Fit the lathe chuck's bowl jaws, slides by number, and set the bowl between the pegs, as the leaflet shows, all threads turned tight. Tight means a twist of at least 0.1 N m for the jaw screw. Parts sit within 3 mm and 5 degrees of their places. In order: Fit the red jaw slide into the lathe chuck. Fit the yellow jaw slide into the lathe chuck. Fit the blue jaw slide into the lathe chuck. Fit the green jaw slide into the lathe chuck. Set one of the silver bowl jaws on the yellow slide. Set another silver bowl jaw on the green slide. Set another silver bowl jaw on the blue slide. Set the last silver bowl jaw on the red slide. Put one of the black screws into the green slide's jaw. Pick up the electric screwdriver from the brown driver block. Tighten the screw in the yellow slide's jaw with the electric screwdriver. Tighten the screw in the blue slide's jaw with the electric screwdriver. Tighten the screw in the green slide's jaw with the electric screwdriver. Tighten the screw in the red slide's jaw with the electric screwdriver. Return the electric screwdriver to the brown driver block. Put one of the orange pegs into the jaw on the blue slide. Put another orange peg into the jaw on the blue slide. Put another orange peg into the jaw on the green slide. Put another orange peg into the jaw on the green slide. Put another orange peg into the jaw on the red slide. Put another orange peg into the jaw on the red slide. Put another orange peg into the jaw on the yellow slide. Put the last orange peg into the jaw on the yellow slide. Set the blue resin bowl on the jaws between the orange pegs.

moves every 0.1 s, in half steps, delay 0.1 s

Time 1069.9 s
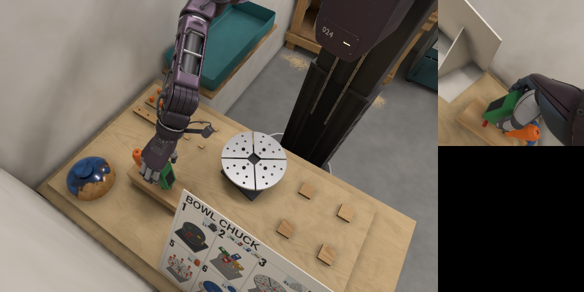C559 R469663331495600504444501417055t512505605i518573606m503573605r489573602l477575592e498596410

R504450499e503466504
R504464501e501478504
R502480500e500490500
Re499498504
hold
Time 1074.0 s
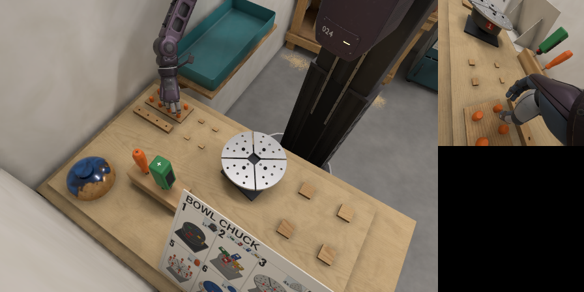C559 R466698408500600500510500401028t513519605i520559605m505560606r492533556l482533550e492617477

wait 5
R502500498
hold
hold
hold
R504512499
R504524499
R504532499
R504530501t500507499i500496500m500494499
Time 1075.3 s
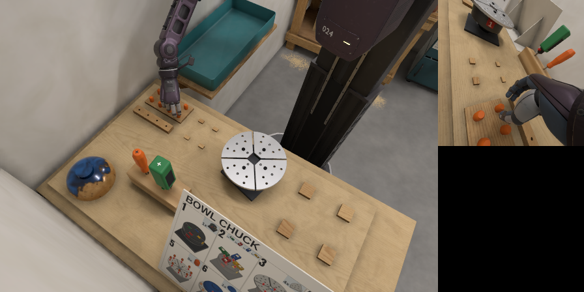C559 R466700408500600500510500401028t513519605i520559605m505560606r492533556l482533550e492619476

R504528501
R502522500t500506500i500496500m500495500
R502514498t500504500i500496500m500496500
Rt500503500i500496500m500496500
Rt500505500i500496500m500495500
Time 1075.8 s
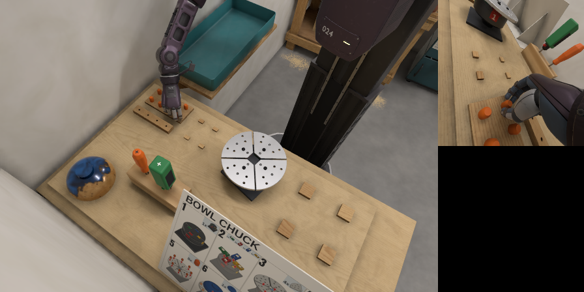C559 R466706408500600500510500401016t513526605i520555605m505554605r492533556l482533550e493623473

Rt500499500i500496500m500495500
Rt500499500i500495500m500501500
Rt500505499i500499500m500499499r500500499
Rt501512497i499499499m500497499r500500498l500501498
Rt501509498i499500499m500497499r500500497l501500498
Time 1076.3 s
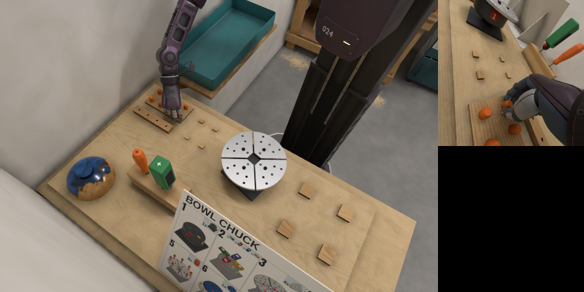C559 R466706408500600500510500401012t512526605i520550606m505551605r492533556l482533550e493623473

Ri499498499l501500498
Rt500506498i500497499m500496498r500500498l500500498
Rr500501498
R502492498
R502478498
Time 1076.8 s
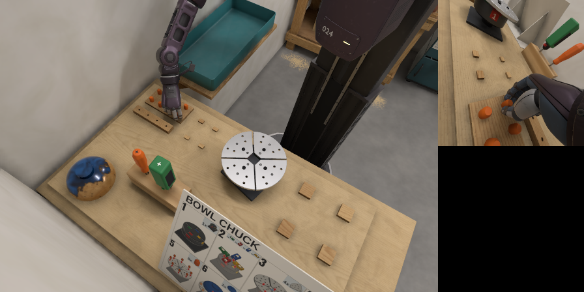C559 R466707408500600500510500401010t513528605i520551605m506550605r492534552l482533547e493623473

R507458495r500501498l500501499e494468511
R516438486i499497499
R532428468t501507498
R551426448l501500499
R565432434t501508498m499496499
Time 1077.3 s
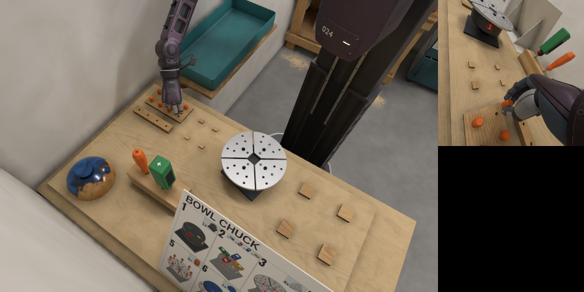C559 R468698406500600500510500401010t513528604i520551605m506550605r492535550l482534546e492616476

R574440425i499496499r500501499e484454468
R577450421t500508498l500501499e484458456
R579458420m500496498e483464441
R581462418
R583466418
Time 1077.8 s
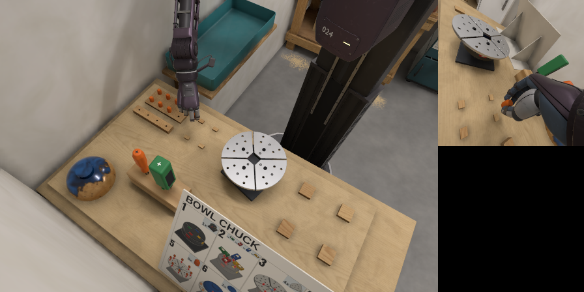C559 R485683388500600500511500401010t513528605i520551605m505550605r492536549l482535544e488605467

R584470416
R584476416
R582480416
R584480414
R584484416
